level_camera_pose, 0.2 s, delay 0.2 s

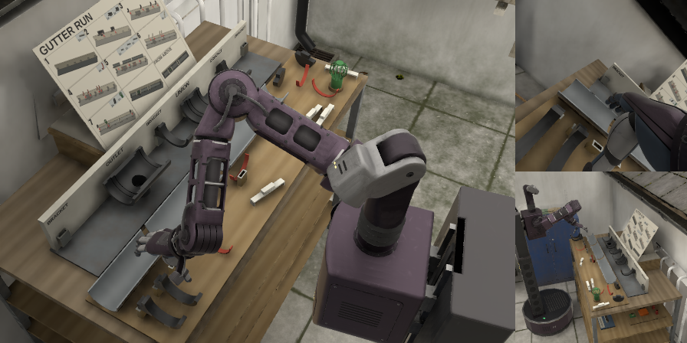R -181 998 600, -2 100 2, -87 -3 49, 81, tips 13 -23 96, 17 101 96, 4 102 98, -11 102 95, -24 99 77. Base. Camera 1116, 1 75 66, 100 -2 0
R455750400498600502413497549081t500500500i500500500m500500500r500500500l500500500 B500500500

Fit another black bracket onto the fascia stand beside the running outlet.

R456753380498600502413497549081l500500499
